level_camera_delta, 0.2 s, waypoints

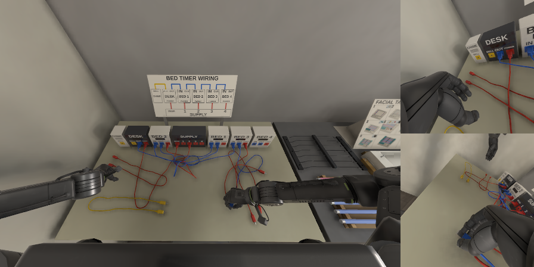R 138 660 131, -4 99 -13, -94 0 34, 9, tips 14 28 104, 18 50 105, 3 50 105, -10 48 102, -23 45 92. L -379 572 231, 10 99 10, 71 0 -71, 28, tips 13 -19 104, 17 -60 105, 3 -59 105, -11 -60 102, -23 -62 91. Base. Head 0 50. Camera 705, 0 77 64, 100 0 0

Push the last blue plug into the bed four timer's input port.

R500500500500500500491t501519493i499490496m501494497r500499499l500501500 L500500500500500500499t500500500i500500500m500500499r500500500l500500500 B500500500 E500500
